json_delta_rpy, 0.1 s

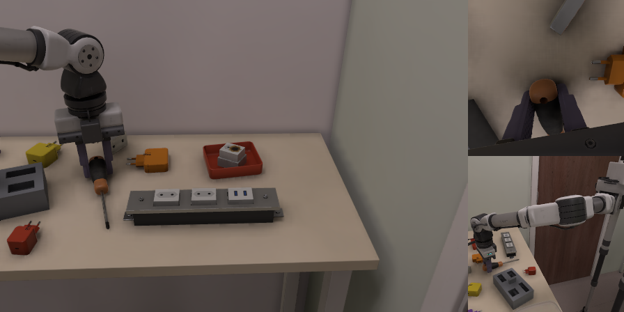R 786 161 17, -2 -2 -100, 60 -80 0, 29. Base. Camera 208 -280 474, 81 24 -53, 30 -95 2

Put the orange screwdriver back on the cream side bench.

{"arm": {"position": {"x": 0.3, "y": 0.1, "z": -0.7}, "rotation": {"roll": 0.1, "pitch": -0.1, "yaw": 0.0}, "grip": 0.21}}
